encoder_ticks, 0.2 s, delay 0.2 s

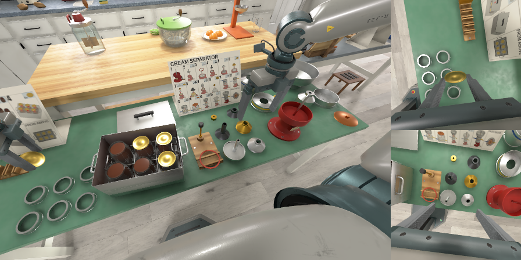R joints -26 124 21 133 -72 64 -127, 421 -363 260, 0 0 -100, 0 -100 0, 128. L joints 104 66 -111 111 -94 85 -46, 539 448 172, 1 13 -99, 100 0 1, 66. Torso joints 693. Base. Camera 126 -24 651, 58 -19 -79, -32 -95 0
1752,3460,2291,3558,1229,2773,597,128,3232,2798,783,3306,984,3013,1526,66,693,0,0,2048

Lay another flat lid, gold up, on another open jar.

1750,3460,2291,3558,1227,2771,598,128,3212,2796,844,3435,1118,2893,1638,56,695,0,0,2048
